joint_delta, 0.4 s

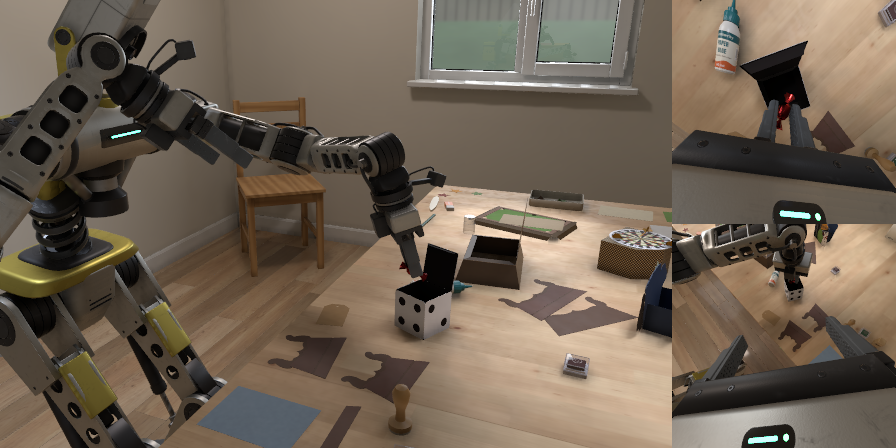R joints 69 48 -29 128 -94 89 11, 404 -116 335, 49 58 -66, 83 -54 14, 110. L joints 77 3 -61 46 -135 94 67, 632 95 117, 25 16 -96, 53 -85 0, 17. Torso joints 326. Camera 890 -823 516, -38 87 -32, 92 40 0

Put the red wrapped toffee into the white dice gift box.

L483486489442493445479498
